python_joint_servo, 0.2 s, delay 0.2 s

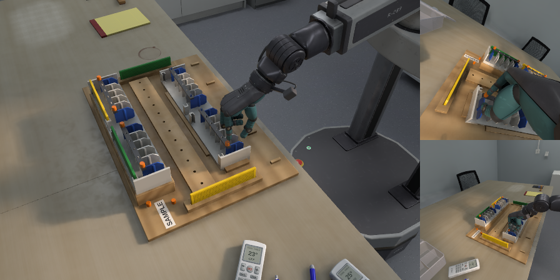R joints -4 81 12 -8 -42 26, 660 45 105, 7 13 -99, 96 -26 4, 6, tips 15 30 122, 15 66 123, 7 36 86, -8 31 78, -18 32 70. Torso joints 621. Base. Camera 1009 598 774, -31 -62 -73, -89 46 -1
arm.servo_j([-0.068, 1.418, 0.012, -0.144, -0.732, 0.450])
arm.gripper.move(0.006)
arm.move_thumb(0.015, 0.030, 0.122)
arm.move_index(0.015, 0.066, 0.123)
arm.move_middle(0.007, 0.036, 0.086)
arm.move_ring(-0.008, 0.031, 0.078)
arm.move_little(-0.018, 0.032, 0.070)
torso.move(0.621)
base.move(0.000, 0.000, 0.000)

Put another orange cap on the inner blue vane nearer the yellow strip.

arm.servo_j([-0.103, 1.436, 0.078, -0.161, -0.728, 0.190])
arm.gripper.move(0.007)
arm.move_thumb(0.015, 0.029, 0.122)
arm.move_ring(-0.009, 0.032, 0.078)
arm.move_little(-0.018, 0.033, 0.071)
